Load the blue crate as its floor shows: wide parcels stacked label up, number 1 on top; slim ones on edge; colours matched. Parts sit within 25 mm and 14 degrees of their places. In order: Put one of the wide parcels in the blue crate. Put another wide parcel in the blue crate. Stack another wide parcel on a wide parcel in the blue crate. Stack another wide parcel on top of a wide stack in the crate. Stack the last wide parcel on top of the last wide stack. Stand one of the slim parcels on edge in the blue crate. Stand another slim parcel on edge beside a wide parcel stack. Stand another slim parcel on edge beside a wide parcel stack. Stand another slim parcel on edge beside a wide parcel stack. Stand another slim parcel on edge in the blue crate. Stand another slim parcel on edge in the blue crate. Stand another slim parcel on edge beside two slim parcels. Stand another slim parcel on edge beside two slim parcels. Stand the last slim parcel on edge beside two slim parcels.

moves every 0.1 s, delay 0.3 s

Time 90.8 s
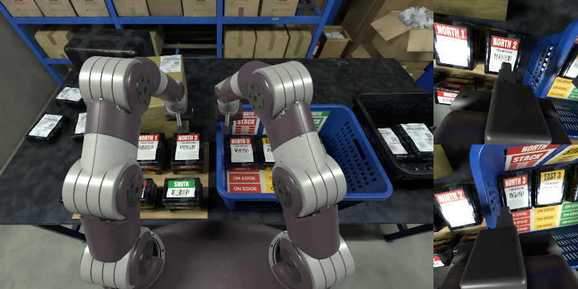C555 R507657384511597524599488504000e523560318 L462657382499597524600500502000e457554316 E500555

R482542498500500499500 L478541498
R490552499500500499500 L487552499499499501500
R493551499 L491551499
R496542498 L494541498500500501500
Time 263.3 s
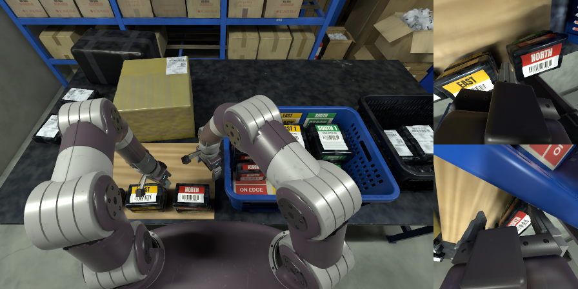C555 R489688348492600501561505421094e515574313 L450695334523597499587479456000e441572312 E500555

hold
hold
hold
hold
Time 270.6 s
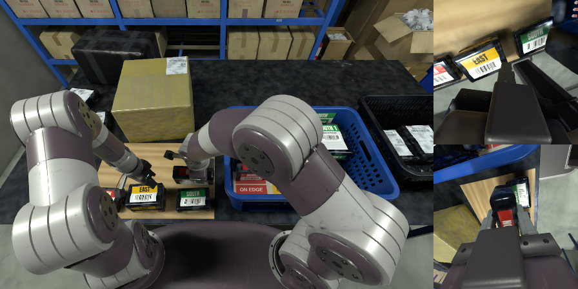C555 R488654332500598520497520402048e522548287 L440682329522598499587480455000e436561304 E500555

R547471497487499500500
R554484497485499500500
R557492498485500500500
R557496499487500499500
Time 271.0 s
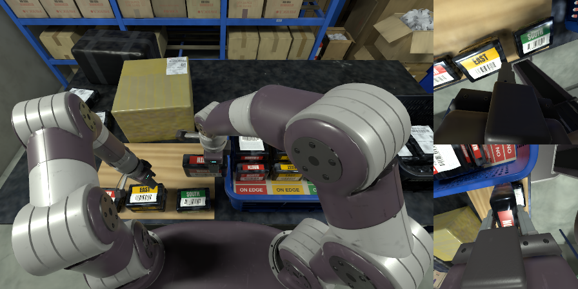C555 R502638331500600506497506400048e534540282 L440683329522597499587480455000e436562304 E500555

R558499499490499499500
R555504499493499500500
R541522499
R526542499498500499500
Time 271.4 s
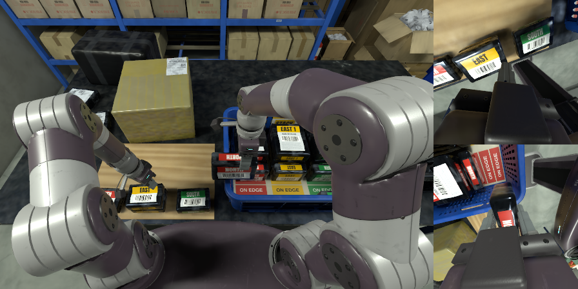C555 R526637331499599488498488401048e541539284 L440683329522598499587480455000e436562303 E500555

R516553499
R512555499499499500500
R511556498
R512555498499500500500
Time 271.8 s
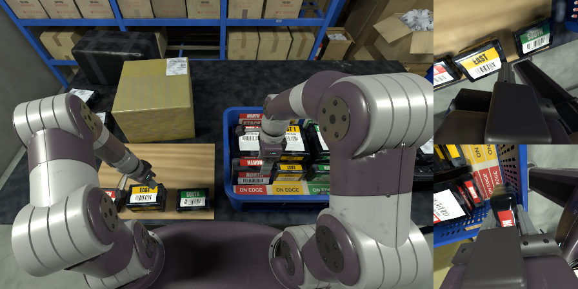C555 R539652331500599483498483401048e544545294 L439683329522598499587480455000e436562303 E500555

R512555498
R511553498
R509543498
R506531499500499500500
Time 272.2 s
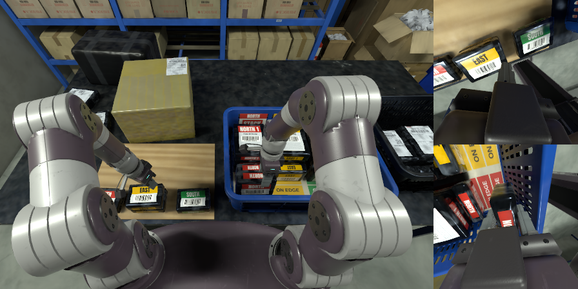C555 R544676331500598481498481402048e546558310 L440683329522598499587480455000e436562303 E500555

R503516499
hold
hold
hold
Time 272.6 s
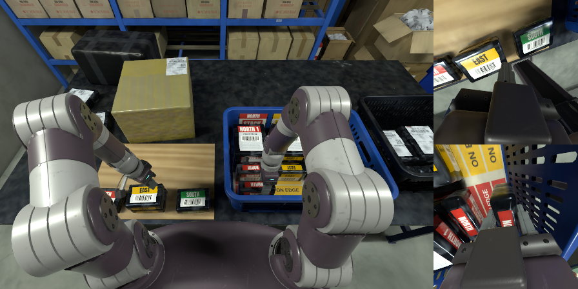C555 R547690331500598481499481402048e547569317 L439683328522598499587480455000e436562303 E500555

R501507501500501503500
R502515502499501505500
R502520499499500504500
R501520496
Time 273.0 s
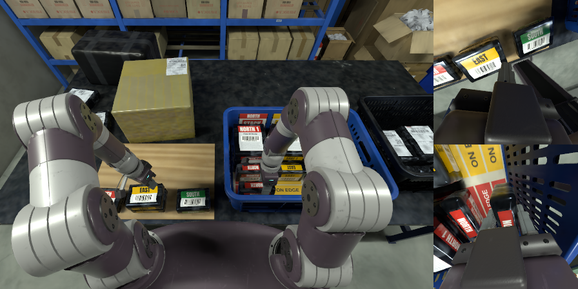C555 R547692332499598481499481402048e548570319 L440683329522598499587480455000e436562303 E500555

R499518495
R499514496
R500509496
R500505498501500500510
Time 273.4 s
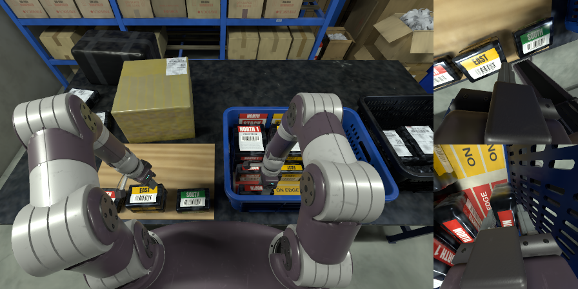C555 R547701331495598480500480402048e549578322 L439683328522598499587480455000e436562303 E500555

R500501499501500500505
hold
hold
hold
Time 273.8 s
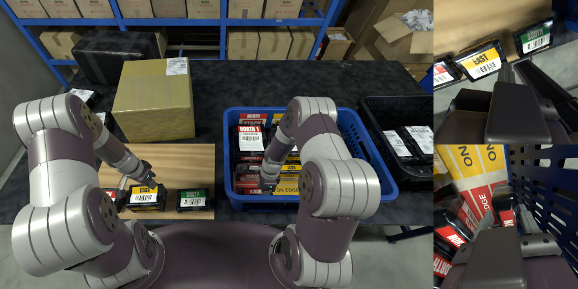C555 R547704330496598481500481402053e549580323 L440683329522598499587480455000e436562303 E500555

hold
R501487502 L488503500500499500500
R500474504500500500503 L476508502500498500500
R490466505500499500500 L465512503500497500500
R479463505501497501500 L458513503500497500500
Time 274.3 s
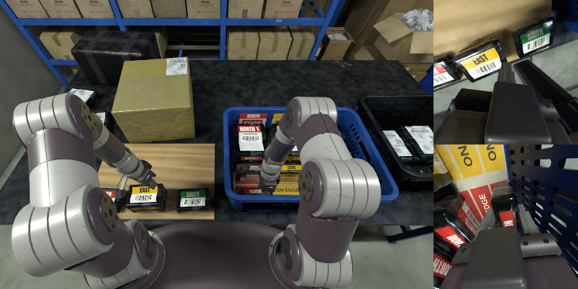C555 R547702331496598481500481402053e549579323 L438683329522598499587480456000e435563303 E500555

R471460506501495501500 L455514503500497500500
R467458505501495501505 L454515503500497500500
R465458505502495501500 L456515503500497501500
R465457505502494501503 L459514503500497501500
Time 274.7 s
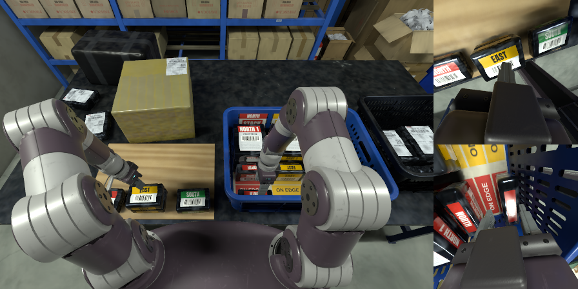C555 R540686333496598482504483402056e544566316 L421689331523597500589479459000e424569305 E500555

R465457506501494502500 L468510502500497501500
R463460506501495502505 L477506501
R458471507502494502500 L489503500
R452483507502492502504
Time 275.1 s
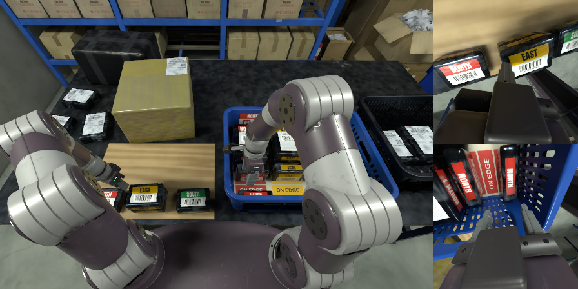C555 R525668336496599485512486402064e537554306 L405695332524597501590478463000e413577306 E500555

R449498508502492502500
R448511509503492502504
R449520508503493502500
R451524507503493503504
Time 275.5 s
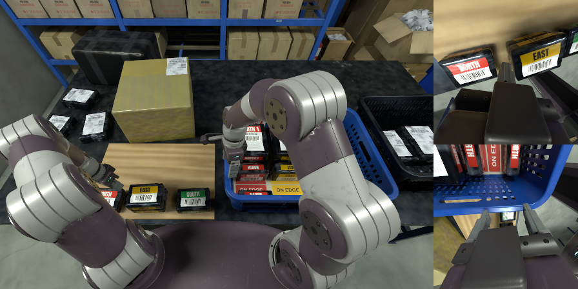C555 R505661340496599488523489403073e528553304 L401696333523597501591479464000e411579307 E500555

R452526507503493503500
R453527507504492503504
R452527507504492502500
R452526508503493502503
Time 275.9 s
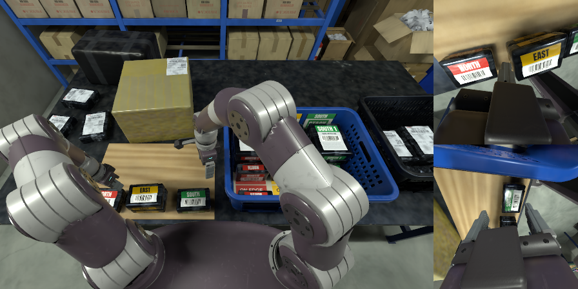C555 R484670343495600491533493406081e515563309 L402696333523597501591479464000e412579306 E500555

R452527508503493503500
R451527508504493503504
R452527507504493503500
R454525507503493502500
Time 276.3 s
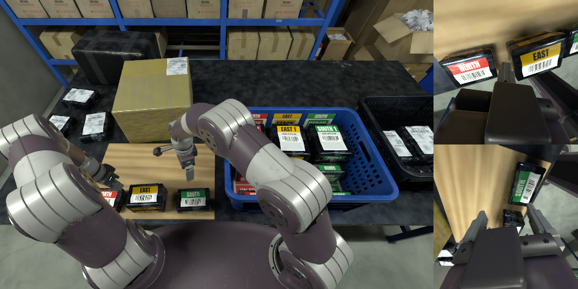C555 R466680346494600494542497409088e505574311 L402696333523597501591479464000e412579306 E500555

R463520506503494502500
R474515503502496502500
R486508501502498502500
hold
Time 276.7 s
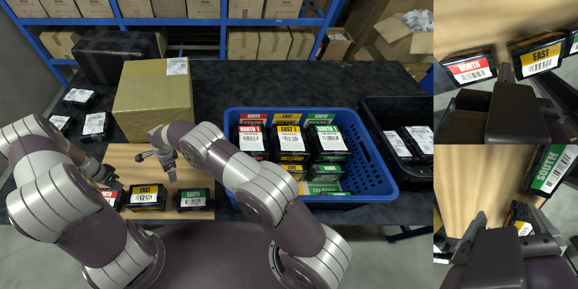C555 R445692350493600498552502415092e492595313 L402696333523597501591479464000e412579306 E500555

hold
hold
R499508496 L502509500
R496517493500499500500 L503519500501500500500
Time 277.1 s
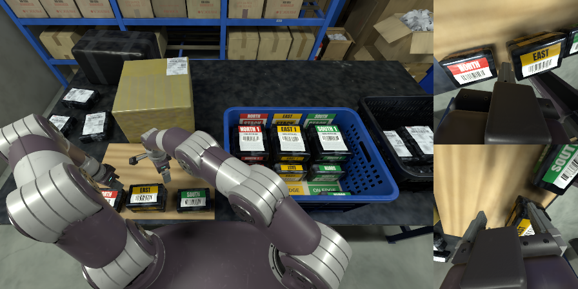C555 R441694350491600500553504416092e490599313 L402696333523597501591479464000e412579306 E500555

R497523494 L503524500
R499523497 L502523500
R499519499 L503518499
R498512499 L504512499
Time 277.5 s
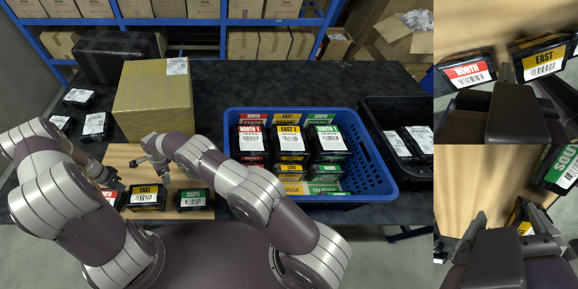C555 R439701349492600499554504416092e489605312 L403703333523597501591479463000e411584308 E500555

R497505499 L505506499
R497501498 L505501499
R498499499
hold
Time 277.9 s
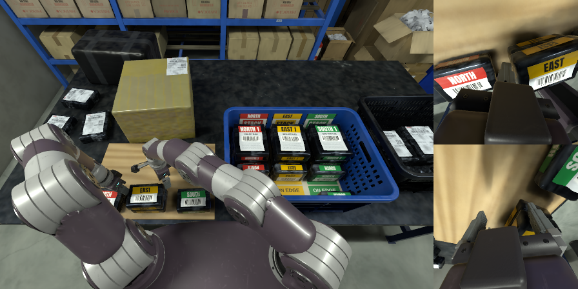C555 R438707348492600499554504416092e488611312 L404709333523597501591479463000e410589309 E500555

R499499499 L503499499500500500500
hold
hold
R499487499 L503486499
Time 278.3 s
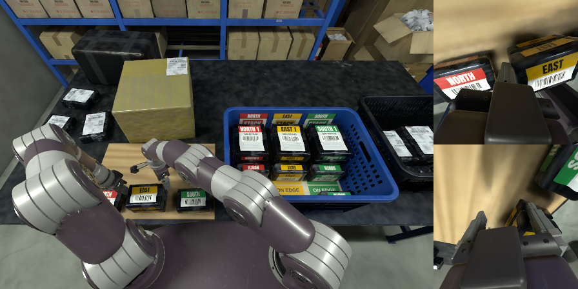C555 R438707349492600499555503416092e488612312 L404709333522598502591480464000e410589310 E500555

R499474499 L503474498
R499465499 L503467497
R499465497 L504467495
R499469492 L504470491
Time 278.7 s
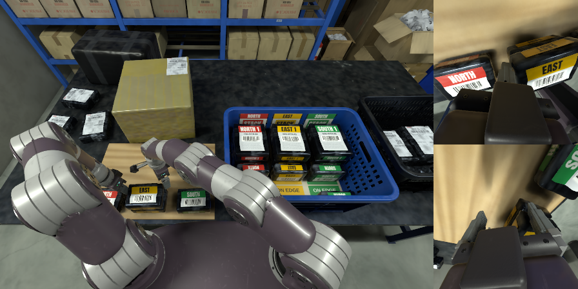C555 R438703348492600499555504417092e488607312 L404704333521598502591481464000e412584308 E500555

R499474488 L504476486
R499482487 L504484486
R500489489 L504491488
R500494493 L503496492
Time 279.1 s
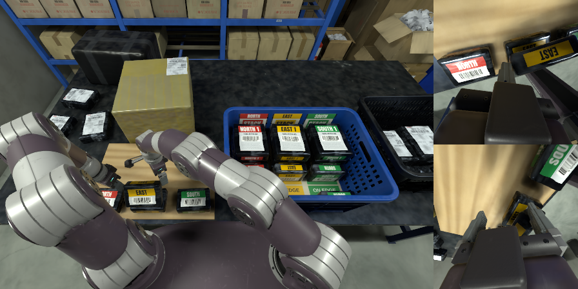C555 R438691346492600500555504417092e489595310 L404692330521598502591481464000e414574304 E500555

R500497497
R500498498 L501499498
R501499498 L501499497
R503498498 L499499497
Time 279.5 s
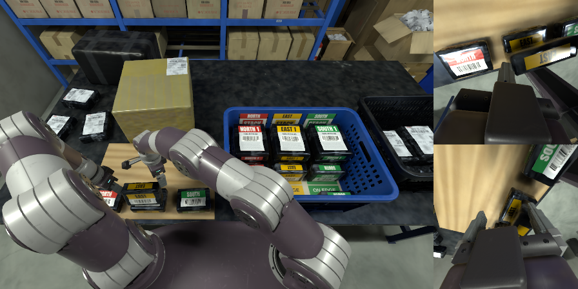C555 R438688343492600499555504417092e489592308 L404690328522598502591480464000e414572302 E500555

R505498499 L497499498
R505499499
hold
hold
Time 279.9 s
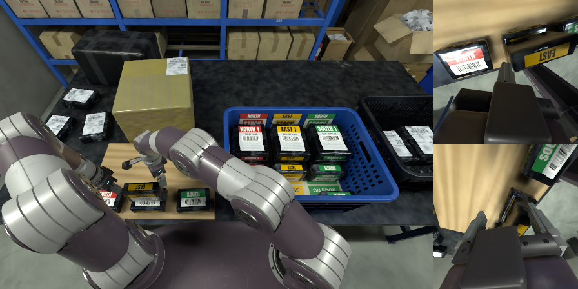C555 R439688343491600500554504416092e489591308 L403691327522597502591480464000e414573302 E500555

hold
R504500490500505499500 L495494498
R506501482500510498500 L488490498
R505502477500514498500 L484488498
R502502476500517497492 L484488498
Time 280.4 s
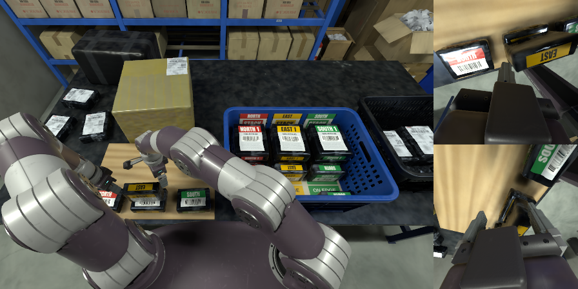C555 R440688342491600499553504416092e489590308 L403690327523597501591480464000e413572301 E500555

R494502481500518497500 L487490498
R487503488499517497492 L491492499
R483503491499517497500 L493493499
R482502492500517497496 L494494499
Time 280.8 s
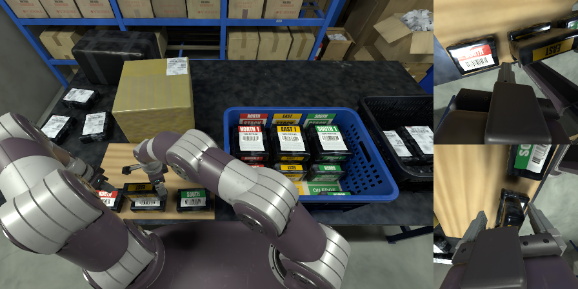C555 R441689334495600501534502406084e487588303 L396686327523597502591480464000e411571300 E500555

R486501493500513498500 L495495499
R490501494500509499500 L497496499
R496500497500505500500 L499497499
hold
